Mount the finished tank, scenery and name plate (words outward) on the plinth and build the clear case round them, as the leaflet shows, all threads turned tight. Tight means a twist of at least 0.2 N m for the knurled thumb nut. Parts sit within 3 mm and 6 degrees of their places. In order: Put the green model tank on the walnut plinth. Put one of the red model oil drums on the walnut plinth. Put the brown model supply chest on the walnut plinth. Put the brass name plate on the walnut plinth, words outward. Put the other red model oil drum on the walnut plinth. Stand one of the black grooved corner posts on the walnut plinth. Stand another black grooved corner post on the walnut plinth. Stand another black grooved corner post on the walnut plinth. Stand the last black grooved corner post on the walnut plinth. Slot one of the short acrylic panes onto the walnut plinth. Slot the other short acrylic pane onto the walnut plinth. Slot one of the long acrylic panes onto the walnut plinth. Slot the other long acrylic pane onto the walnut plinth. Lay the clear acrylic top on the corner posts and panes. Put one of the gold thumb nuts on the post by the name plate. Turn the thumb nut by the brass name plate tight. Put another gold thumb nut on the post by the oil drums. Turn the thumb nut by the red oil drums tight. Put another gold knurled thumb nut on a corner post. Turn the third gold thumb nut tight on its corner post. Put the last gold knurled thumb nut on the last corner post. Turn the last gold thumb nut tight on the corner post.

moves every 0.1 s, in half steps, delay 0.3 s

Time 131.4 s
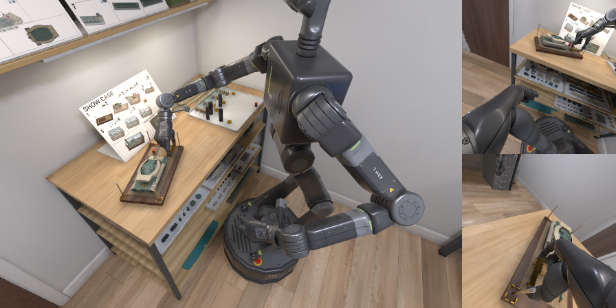C544 R429689445507600499490500401042t515508624i515584625m507545563r490543556l478542551e485634517 L524690356511566575598479504096t515512623i521394624m504394625r487393622l472396602e615639338

R500498502
R500500502
R500500502
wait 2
R498502500499498492500
R498506500498498486500
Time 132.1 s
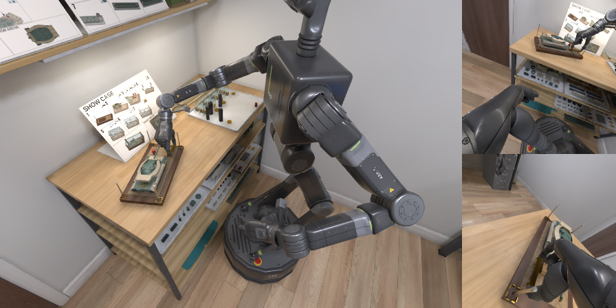C544 R429690445507600499490500401042t515508624i515584625m507545563r490543556l478542551e485634517 L524690356511566575598479504096t515512623i521394624m504394625r487393622l472396602e615639338

hold
hold
R500498500500500498500
hold
